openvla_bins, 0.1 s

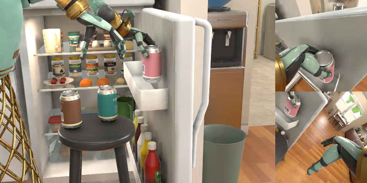R -91 -93 872, 2 96 28, 99 -5 10, 81, tips 13 -10 103, 18 89 104, 3 90 105. L 46 -130 1152, 55 84 -3, -45 27 -85, 59, tips 12 -4 104, 17 -76 105, 3 -76 105. Camera 1110, -2 -96 -28

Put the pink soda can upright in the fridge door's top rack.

128 128 128 128 128 128 255 128 128 128 128 128 128 128 128 128 128 134 130 128 128 128 142 128 128 128 128 128 128 128 128 128
